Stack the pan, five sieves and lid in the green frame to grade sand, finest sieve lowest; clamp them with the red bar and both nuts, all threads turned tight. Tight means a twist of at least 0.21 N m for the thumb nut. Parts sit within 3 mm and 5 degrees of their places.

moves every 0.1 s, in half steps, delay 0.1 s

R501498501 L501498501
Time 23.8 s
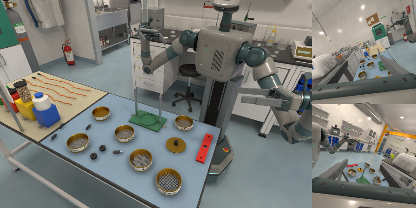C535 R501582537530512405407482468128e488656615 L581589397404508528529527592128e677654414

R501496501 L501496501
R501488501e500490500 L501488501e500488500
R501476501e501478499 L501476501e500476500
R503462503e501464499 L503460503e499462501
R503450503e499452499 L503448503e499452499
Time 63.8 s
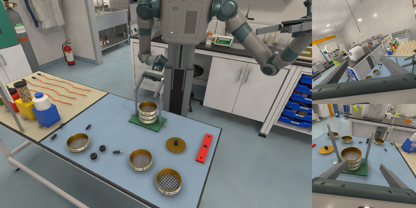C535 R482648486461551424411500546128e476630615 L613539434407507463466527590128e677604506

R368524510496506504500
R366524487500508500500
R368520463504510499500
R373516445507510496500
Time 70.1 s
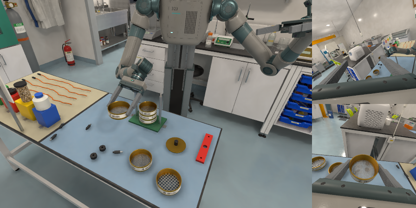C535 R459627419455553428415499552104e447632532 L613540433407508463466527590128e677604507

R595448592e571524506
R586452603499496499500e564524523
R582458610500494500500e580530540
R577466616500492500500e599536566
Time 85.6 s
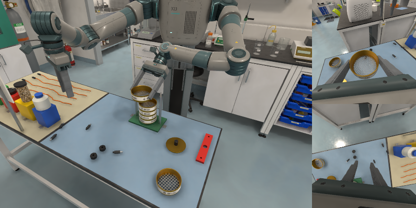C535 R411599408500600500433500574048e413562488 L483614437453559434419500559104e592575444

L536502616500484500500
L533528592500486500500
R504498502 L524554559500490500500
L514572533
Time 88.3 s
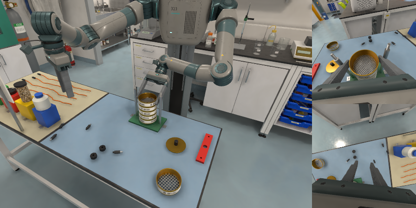C535 R411599408500600500433500574048e413562488 L489641458460559430413500550113e584595456

L501484501
L503462503
L501440501
L501426501
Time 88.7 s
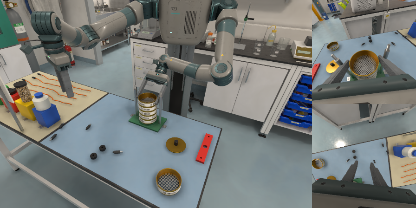C535 R411599408500600500433500574048e413562488 L489639458460559430413500550113e584595456

L503420500
L503420500
L503422500500500500500
L503424500
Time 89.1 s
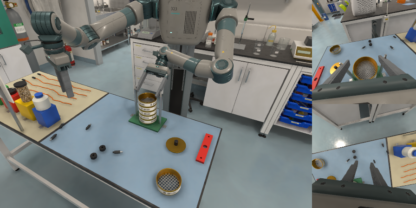C535 R411599408500600500433500574048e413562488 L489627458460559430413500550113e582589453

L506430492
L512442475
L522460450
L530478423499500501500
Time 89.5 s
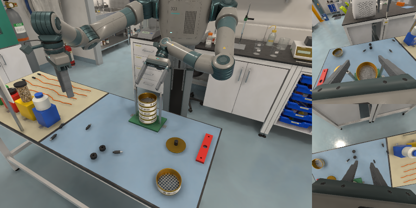C535 R411599408500600500433500574048e413562488 L489616457460559430414500550113e581583450

L538496403499502501515
L544512386
L548522377
L549530373
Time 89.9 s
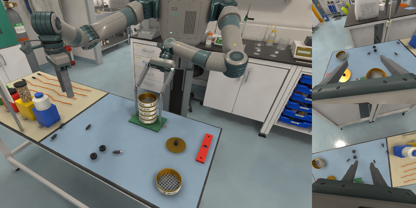C535 R411599408500600500433500574048e413562488 L495614442459559430414500551128e594578445

L549534373499500501500
L551538375
L552544376499498501500
L553552381499498501500
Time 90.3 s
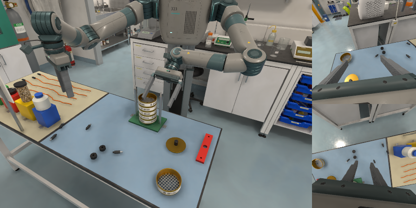C535 R411599408500600500433500574048e413562488 L502620421459558430414500551128e611574444

L554564388
L555576398499498501500
L556586405499498501500
L556592410497496503500
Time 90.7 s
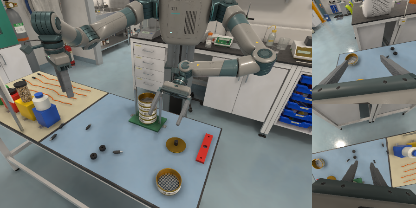C535 R411599408500600500433500574048e413562488 L511630401460558429413500550128e622575446

L552594412
L549598411499496501500
L541596411499496501500
L529594413499496501500
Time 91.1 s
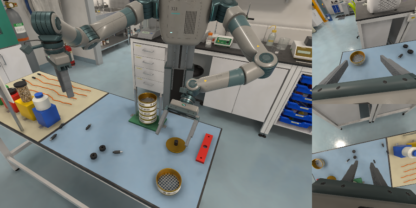C535 R411599408500600500433500574048e413562488 L520645386460557428412500548128e626580449

L516580426499496501500
L504560442
L496538463
L497518481
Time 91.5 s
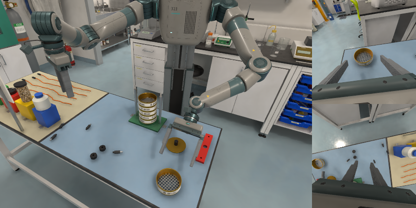C535 R411599408500600500433500574048e413562488 L523659372462556427411500546128e622586451

hold
hold
L501498501
hold
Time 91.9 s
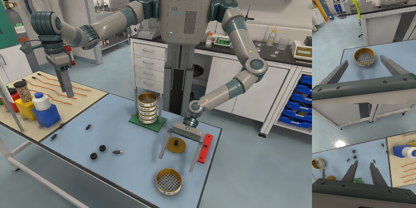C535 R411599408500600500433500574048e413562488 L523662369462556427411500546128e619587451

hold
L493508487
L487520474
L478530461499500499500
L474534454
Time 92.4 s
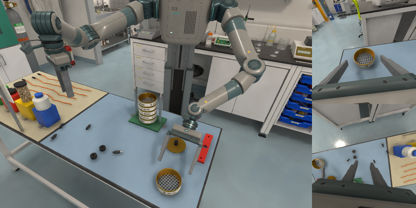C535 R411599408500600500433500574048e413562488 L521664367462556427411500546128e617588451

L475536452
L476534454
L480530461
L484524468
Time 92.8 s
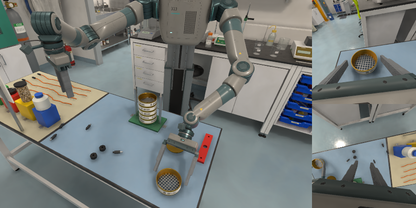C535 R411599408500600500433500574048e413562488 L517670358462556426411500546128e605591451

L492514480
hold
hold
hold
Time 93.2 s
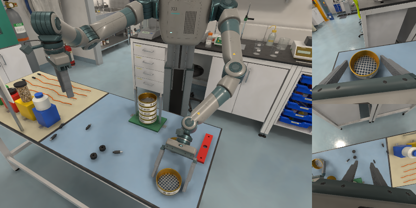C535 R411599408500600500433500574048e413562488 L515673355462556426411500546128e597592453

L500498503500500500460
L500498503500500500460
L500498503500500500460
L504496502500500500460
L504496502500500500490
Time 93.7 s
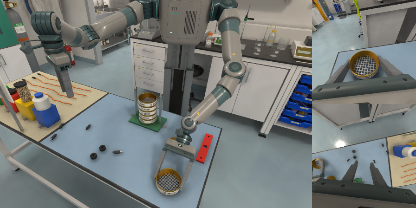C535 R411599408500600500433500574048e413562488 L515673355462556426411500546104e596592453

L504496502500500500490
L503496503499500501490
hold
hold
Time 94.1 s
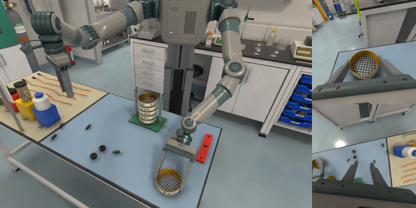C535 R411599408500600500433500574048e413562488 L515673354462556426411500546104e597592453

L503496503500500500500
hold
hold
hold
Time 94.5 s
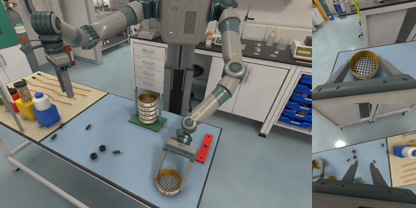C535 R411599408500600500433500574048e413562488 L515673355462556426411500546104e597592453

L500474503
L498448507
L492418527
L484402550
L474398575
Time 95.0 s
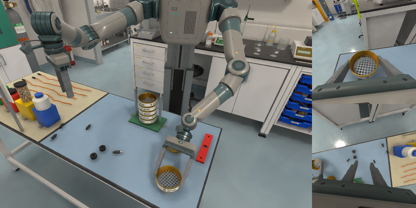C535 R411599408500600500433500574048e413562488 L514667355462556426411500546104e600588450

L466404593
L462412606
L457418613
L458424617500502500500
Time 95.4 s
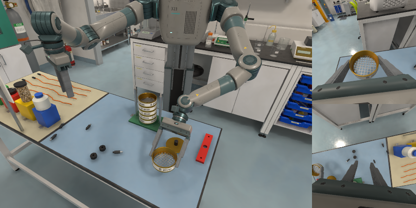C535 R411599408500600500433500574048e413562488 L509651369462556426411500546104e609581447

L457428618500504500500
L455428620500506500500
L454430621501508501500
L452432623
